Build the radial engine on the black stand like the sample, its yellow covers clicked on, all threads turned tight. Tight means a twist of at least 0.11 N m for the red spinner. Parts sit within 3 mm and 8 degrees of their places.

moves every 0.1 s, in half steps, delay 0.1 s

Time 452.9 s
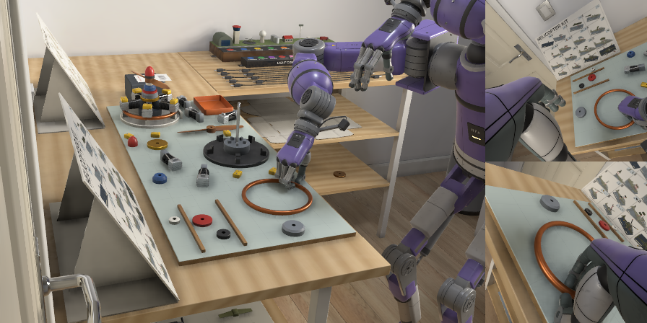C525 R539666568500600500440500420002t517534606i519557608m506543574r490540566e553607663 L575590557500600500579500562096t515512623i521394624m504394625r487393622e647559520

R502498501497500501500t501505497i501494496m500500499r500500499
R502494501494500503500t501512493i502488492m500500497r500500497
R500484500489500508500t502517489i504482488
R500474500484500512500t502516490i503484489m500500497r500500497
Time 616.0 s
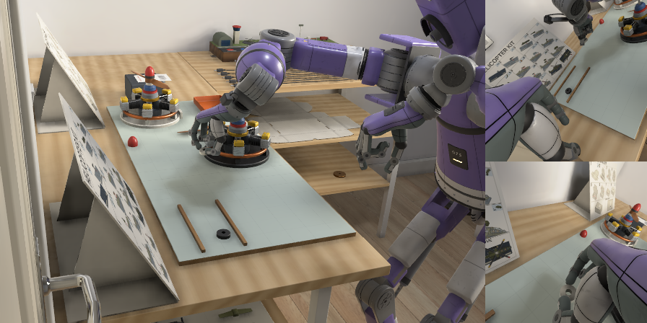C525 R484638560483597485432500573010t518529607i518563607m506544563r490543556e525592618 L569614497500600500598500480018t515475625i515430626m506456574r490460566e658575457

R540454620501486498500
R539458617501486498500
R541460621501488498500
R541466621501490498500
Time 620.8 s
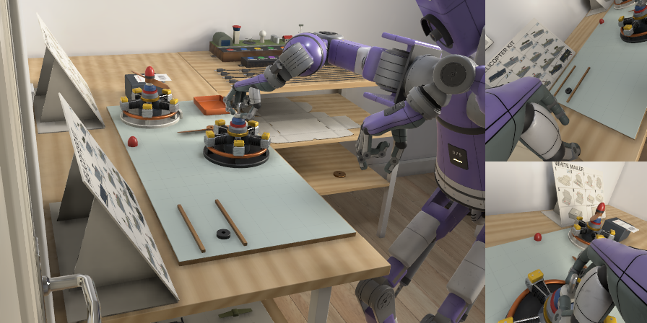C525 R502638613473593476421493560009t518530606i519563608m506545563r490543556e567603677 L569614497500600500598500480018t515475625i515430626m506456574r490460566e658575457

R499500502t500501500i499499500
Rt500499500i499501500
R499496502t499498500i499502500
R499480502t499497500i499502500
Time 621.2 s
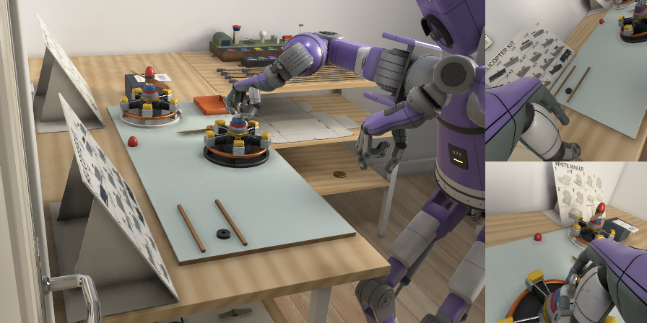C525 R502638613474594476421493560011t518529607i518563608m506545563r490543556e567603677 L569614497500600500598500480018t515475625i515430626m506456574r490460566e658575457

R499458502500502500500t500497500i500503500
R497424505500504500500t499492501i499508500m500499503r500499503e480500487
R492402511501510498500t499494499i499508500m500498507r500499505e467496482
R482420533502514496500m500498507r500499505
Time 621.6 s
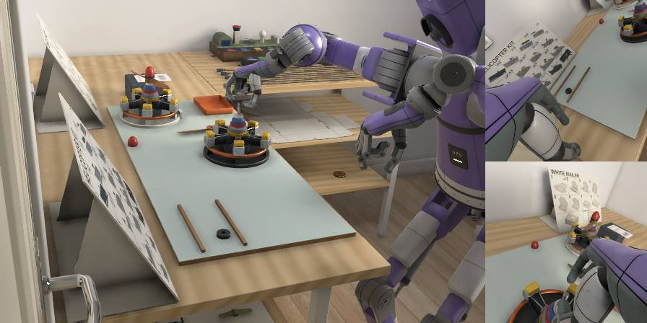C525 R502626614473594477422493562019t517523608i517569608m506545564r490542557e565603676 L569614497500600500598500480018t515475625i515430626m506456574r490460566e658575457

R471456557503518495500m500499507r500499506
R461504579504522493500i500501500m500500505r500499505
R455542587502528492500r500499504
R456568585502532492500
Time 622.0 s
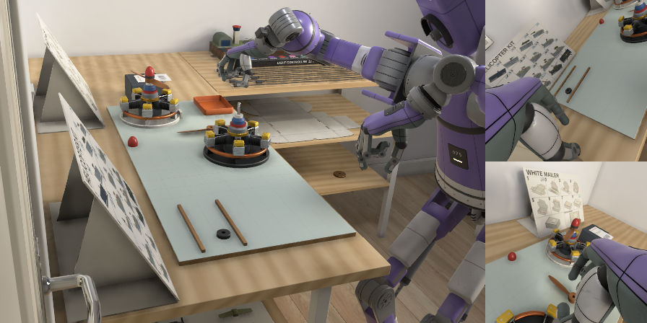C525 R495621627475595482431495573023t517520606i517573608m506543573r490541564e564603675 L569614497500600500598500480018t515475625i515430626m506456574r490460566e658575457

R459582580503534490500e512506507
R462594573503532490500m500500501e504504502
R466600566502530492500r500500501e496500498
R473606554501528494500e489500492
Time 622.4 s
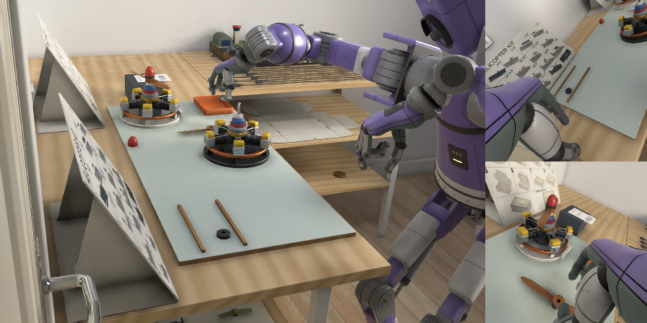C525 R487638644479597489450499587023t517520606i517573608m506543574r490541565e566603677 L569614497500600500598500480018t515475625i515430626m506456574r490460566e658575457

R480600537501522494500
R489578521502516496500
R495550509501508498500
R499524502
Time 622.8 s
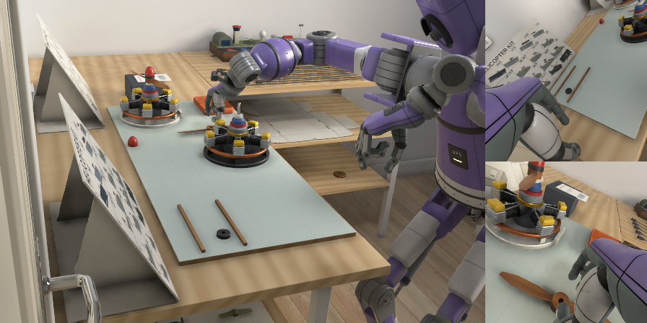C525 R484657651481598493463500593023t517520606i517573608m506543574r490541566e564603675 L569614497500600500598500480018t515475625i515430626m506456574r490460566e658575457

hold
hold
hold
R501516498499502502500
R500532500
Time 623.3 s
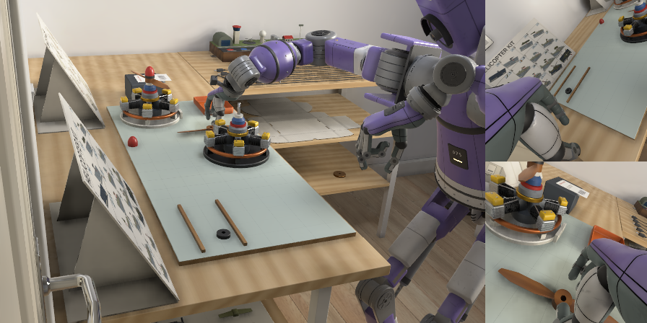C525 R484659651481598493464500593023t517520606i517573608m506543574r490541566e563603675 L569614497500600500598500480018t515475625i515430626m506456574r490460566e658575457

R500538500
R498532499
R500518500
R500506500
